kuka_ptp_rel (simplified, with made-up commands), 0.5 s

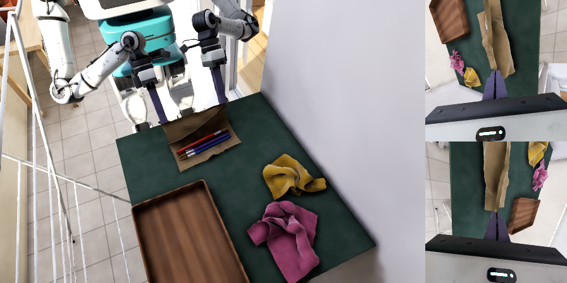R joints 39 15 -62 123 8 -108 -25, 458 -34 117, 64 4 -77, 77 0 64, 2. L joints 27 36 -37 135 22 -102 -38, 458 182 122, 59 -1 -80, -80 0 -59, 2. Torso joints 377. Base. Camera 1050 -75 784, -54 19 -82, 38 92 -3

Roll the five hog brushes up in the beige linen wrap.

R: PTP_REL {A1 -6.25, A2 1.88, A3 -2.73, A4 4.48, A5 -0.66, A6 -0.50, A7 2.98}
R: GRIP(3.1)
L: PTP_REL {A1 -4.62, A2 1.96, A3 0.25, A4 4.46, A5 1.13, A6 -0.24, A7 2.16}
L: GRIP(2.5)
